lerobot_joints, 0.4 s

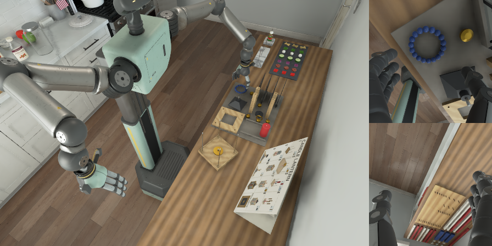R joints 40 139 -49 121 -71 31 67, 202 -592 424, 1 0 -100, 91 41 1, 126, tips 0 -75 145, 23 74 147, 0 74 147, -23 74 147. L joints 88 66 -121 89 -57 0 -104, 468 478 97, 0 0 -100, 80 -60 0, 103, tips 0 61 145, 23 -60 147, 0 -60 147, -23 -60 147. Torso joints 928. Base. Camera 630 -728 1188, -28 53 -80, 91 40 -6
{"right_j1.pos": 39.7, "right_j2.pos": 138.5, "right_j3.pos": -49.3, "right_j4.pos": 120.9, "right_j5.pos": -71.1, "right_j6.pos": 30.5, "right_j7.pos": 67.0, "right_grip.pos": 100, "right_thumb_x.pos": 0.0, "right_thumb_y.pos": -75.3, "right_thumb_z.pos": 145.1, "right_index_x.pos": 23.0, "right_index_y.pos": 73.7, "right_index_z.pos": 146.7, "right_middle_x.pos": 0.0, "right_middle_y.pos": 73.7, "right_middle_z.pos": 146.7, "right_ring_x.pos": -23.0, "right_ring_y.pos": 73.7, "right_ring_z.pos": 146.7, "left_j1.pos": 88.0, "left_j2.pos": 65.7, "left_j3.pos": -121.1, "left_j4.pos": 88.5, "left_j5.pos": -56.9, "left_j6.pos": -0.1, "left_j7.pos": -103.8, "left_grip.pos": 82, "left_thumb_x.pos": 0.0, "left_thumb_y.pos": 60.9, "left_thumb_z.pos": 145.3, "left_index_x.pos": 23.0, "left_index_y.pos": -59.7, "left_index_z.pos": 146.5, "left_middle_x.pos": 0.0, "left_middle_y.pos": -59.8, "left_middle_z.pos": 146.6, "left_ring_x.pos": -23.0, "left_ring_y.pos": -59.9, "left_ring_z.pos": 146.9, "t1.pos": 928.4, "forward.pos": 0.0, "left.pos": 0.0, "turn_left.pos": 0.0}

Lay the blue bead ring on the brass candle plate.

{"right_j1.pos": 39.7, "right_j2.pos": 138.5, "right_j3.pos": -49.3, "right_j4.pos": 120.9, "right_j5.pos": -71.2, "right_j6.pos": 30.6, "right_j7.pos": 67.0, "right_grip.pos": 100, "right_thumb_x.pos": 0.0, "right_thumb_y.pos": -75.3, "right_thumb_z.pos": 145.1, "right_index_x.pos": 23.0, "right_index_y.pos": 73.6, "right_index_z.pos": 146.8, "right_middle_x.pos": 0.0, "right_middle_y.pos": 73.6, "right_middle_z.pos": 146.8, "right_ring_x.pos": -23.0, "right_ring_y.pos": 73.6, "right_ring_z.pos": 146.8, "left_j1.pos": 87.3, "left_j2.pos": 66.4, "left_j3.pos": -121.4, "left_j4.pos": 85.7, "left_j5.pos": -55.7, "left_j6.pos": 1.1, "left_j7.pos": -107.2, "left_grip.pos": 82, "left_thumb_x.pos": 0.0, "left_thumb_y.pos": 61.3, "left_thumb_z.pos": 145.2, "left_index_x.pos": 23.0, "left_index_y.pos": -60.4, "left_index_z.pos": 146.4, "left_middle_x.pos": 0.0, "left_middle_y.pos": -59.7, "left_middle_z.pos": 146.5, "left_ring_x.pos": -23.0, "left_ring_y.pos": -60.2, "left_ring_z.pos": 146.8, "t1.pos": 927.6, "forward.pos": 0.0, "left.pos": -0.1, "turn_left.pos": 0.0}
